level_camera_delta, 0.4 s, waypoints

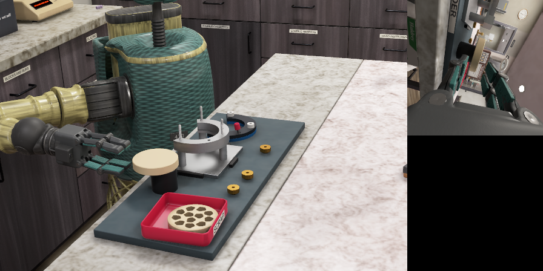R -215 598 1278, 91 8 -40, 8 -100 -3, 39. Camera 1700, -2 40 92, 100 5 0

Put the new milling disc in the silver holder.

R505506514496500491500
